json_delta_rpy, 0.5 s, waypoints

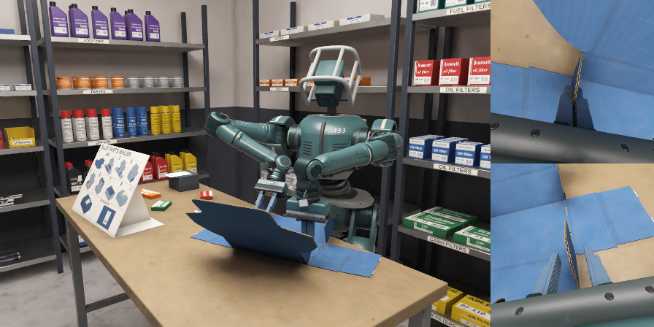R 427 -118 865, 77 -2 -64, -1 -100 2, 36. L 623 124 869, -1 1 -100, -1 -100 -1, 2. Base. Camera 1593 477 1303, -85 -48 -20, -49 87 -1

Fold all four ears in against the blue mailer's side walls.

{"right": {"position": {"x": 0.2, "y": 0.4, "z": -12.6}, "rotation": {"roll": 0.7, "pitch": -0.1, "yaw": -0.6}}, "left": {"position": {"x": 0.7, "y": -0.1, "z": -1.0}, "rotation": {"roll": 0.2, "pitch": -0.5, "yaw": -0.2}, "grip": 0.00}, "base": {"forward": 0.0, "left": -0.1, "turn_left": 0.0}}
